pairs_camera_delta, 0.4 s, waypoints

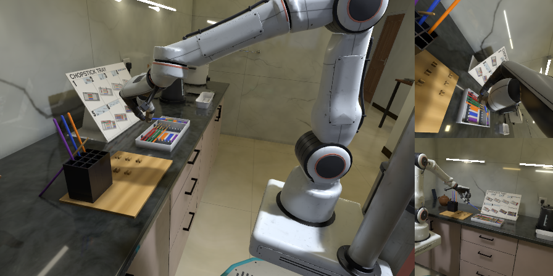R -214 -71 806, 1 56 83, -89 -37 26, 0, tips 21 55 176, 23 78 178, 9 64 90, -14 61 80, -31 59 72. Base. Camera 1309, 9 -90 -42

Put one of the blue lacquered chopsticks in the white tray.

position x=+35 y=+37 z=+118 rotation rx=+16.6 ry=-3.5 rz=-16.5 grip=+1 thumb thumb_x=+1 thumb_y=+8 thumb_z=-2 index index_x=+1 index_y=-7 index_z=-2 middle middle_x=+0 middle_y=+0 middle_z=+0 ring ring_x=+0 ring_y=+0 ring_z=+0 little little_x=+0 little_y=+0 little_z=+0 | base forward=+0 left=+0 turn_left=+0.0
